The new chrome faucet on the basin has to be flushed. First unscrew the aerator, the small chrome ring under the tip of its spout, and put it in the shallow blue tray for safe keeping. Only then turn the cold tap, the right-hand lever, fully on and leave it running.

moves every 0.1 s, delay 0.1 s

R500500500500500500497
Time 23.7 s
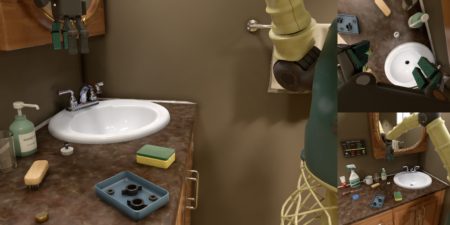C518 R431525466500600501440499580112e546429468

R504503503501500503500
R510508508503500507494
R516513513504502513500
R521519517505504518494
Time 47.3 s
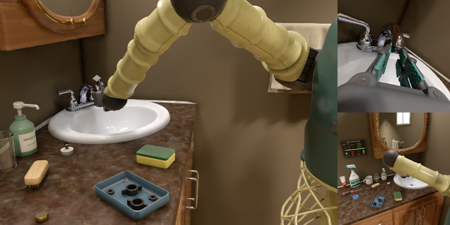C518 R430579548466521592592487537023e512487428

R498501499504524496500
R498501499504527495500
R498501499504528495500e468507546
R499502500504529495500
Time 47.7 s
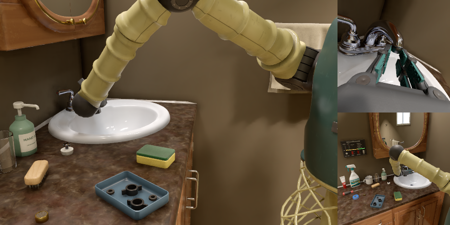C518 R430579547507514599598480496023e500486446

R499502500503525495500
R500502500503519496500
R500502500501511498500
R501502499500505499500
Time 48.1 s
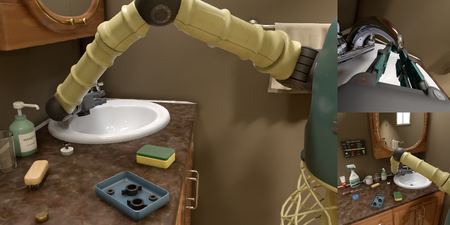C518 R429579547537508593591477466023e491494457

R501502499
hold
R500500500500500500500
hold
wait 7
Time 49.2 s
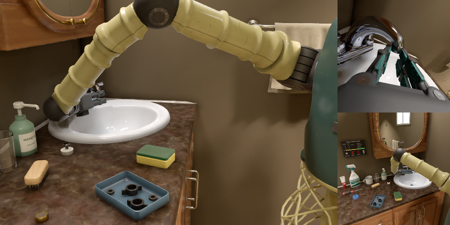C518 R429579547538508592591477465023e490495458

R500500500500500500521
hold
hold
hold
R501498500500498501500
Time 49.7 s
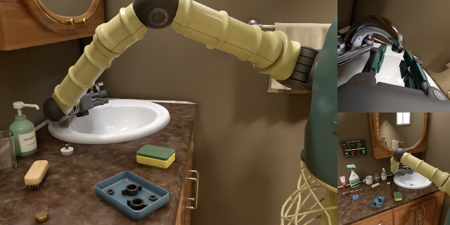C518 R429579547538508592591476465045e490495458

R501500499498492501500
R502500499496484502500
R503498499495476504500e525473474
R503497499494470505500
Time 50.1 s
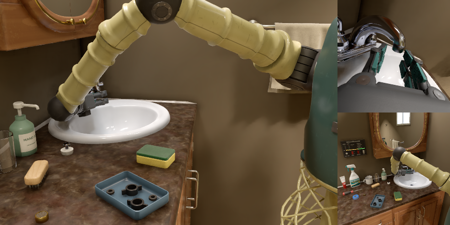C518 R429580548522512597596478481045e497487452

R503497499494468505500
R503497499494469505500e533487458
R503498499494473504500
R502499499495477503500
